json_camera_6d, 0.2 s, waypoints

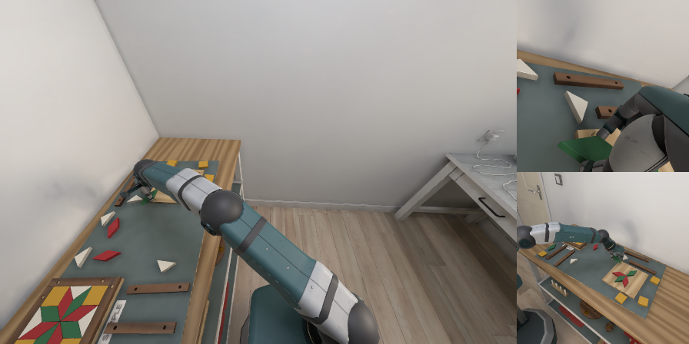R -476 103 746, -9 76 64, -72 -49 49, 18, tips 16 24 125, 15 70 125, 6 43 68. Base. Camera 680, 0 -71 -71
{"arm": {"position": [-0.476, 0.103, 0.746], "rotation": [-0.690, 0.414, -0.593, -0.718, -0.494, 0.490], "gripper": 0.018, "thumb": [0.016, 0.024, 0.125], "index": [0.015, 0.070, 0.125], "middle": [0.006, 0.043, 0.068]}, "base": [0.000, 0.000, 0.000]}

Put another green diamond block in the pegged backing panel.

{"arm": {"position": [-0.445, 0.071, 0.790], "rotation": [-0.734, 0.393, -0.554, -0.674, -0.524, 0.520], "gripper": 0.003, "thumb": [0.015, 0.028, 0.124], "index": [0.016, 0.066, 0.125], "middle": [0.006, 0.043, 0.069]}, "base": [0.000, 0.000, 0.000]}
